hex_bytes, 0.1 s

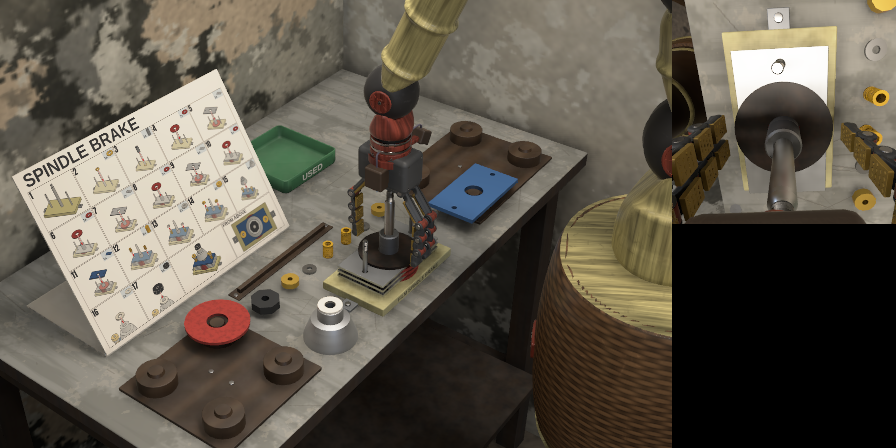R 78 1011 1354, 1 100 0, -79 1 61, 111. Base. Camera 1072, 0 58 81, 100 1 0

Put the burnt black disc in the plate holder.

8057FF80980080080027C800800800
